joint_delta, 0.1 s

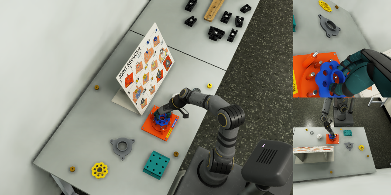R joints 71 16 35 122 43 41 -102, 402 -141 68, -1 2 -100, 85 53 0, 29, tips 13 18 105, 18 60 106, 3 60 105. Torso joints 534. Base. Camera 178 617 1598, 20 -47 -86, -89 -46 4

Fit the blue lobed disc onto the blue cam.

R515513507514527481454485t500509498i499493498m500499500 B500500500
